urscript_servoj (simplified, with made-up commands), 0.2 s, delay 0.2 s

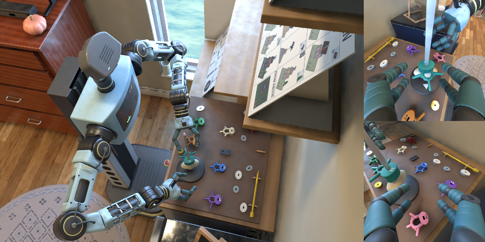R joints 28 92 -65 135 57 -12 96, 393 -197 892, 52 58 -63, 75 -66 1, 54, tips 19 -35 131, 19 35 131, -19 35 131, -19 -35 131. L joints 31 46 -64 136 39 -48 102, 359 -36 931, 33 -74 -58, -92 -40 -1, 64, tips 19 40 131, 19 -40 131, -19 -40 131, -19 40 131. Torso joints 700. Base. Camera 589 -631 2257, -19 47 -87, 97 24 -8
right: servoj([0.4835, 1.6118, -1.1374, 2.3572, 1.0012, -0.2078, 1.6712])
right: rq_move(132)
right: set_thumb([0.019, -0.035, 0.131])
right: set_index([0.019, 0.035, 0.131])
right: set_middle([-0.019, 0.035, 0.131])
right: set_ring([-0.019, -0.035, 0.131])
left: servoj([0.5495, 0.8033, -1.1100, 2.3660, 0.6759, -0.8366, 1.7804])
left: rq_move(109)
left: set_thumb([0.019, 0.040, 0.131])
left: set_index([0.019, -0.040, 0.131])
left: set_middle([-0.019, -0.040, 0.131])
left: set_ring([-0.019, 0.040, 0.131])
set_torso([0.700])
set_base([0.000, 0.000, 0.0000])

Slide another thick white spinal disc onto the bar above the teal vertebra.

right: servoj([0.5382, 1.3350, -1.0326, 2.1481, 0.3977, -0.4988, 2.4449])
right: rq_move(131)
right: set_ring([-0.019, -0.036, 0.131])
left: servoj([0.5865, 1.1273, -1.0236, 2.4207, 0.9293, -0.7188, 1.7088])
left: rq_move(108)
left: set_index([0.019, -0.041, 0.131])
left: set_ring([-0.019, 0.039, 0.131])
set_base([0.000, 0.000, -0.0002])
